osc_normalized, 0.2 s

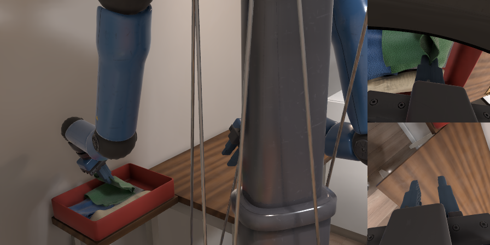R 368 -92 180, 48 31 -82, 85 7 53, 31. L 560 258 85, 23 -37 -90, 48 -76 44, 3. Base. Camera -725 335 702, 91 -24 -33, -27 -96 -5

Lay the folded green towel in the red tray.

[0.000, 0.000, 0.000, 0.000, 0.000, 0.000, 0.34, -0.035, 0.058, -0.056, -0.062, -0.029, -0.002, 1.00, 0.000, 0.000, 0.000]
